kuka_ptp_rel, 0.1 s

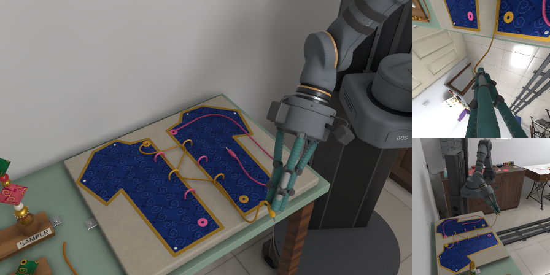R joints -22 122 22 126 61 48 -69, 324 -334 105, 58 -35 -74, -75 14 -65, 11. Torso joints 654. Base. Camera 801 -478 715, -74 2 -67, 5 100 -2

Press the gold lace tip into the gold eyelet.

PTP_REL {A1 2.35, A2 1.38, A3 1.83, A4 -0.01, A5 0.00, A6 0.60, A7 -11.38}
GRIP(6.9)
SET_torso({t1 0.9})
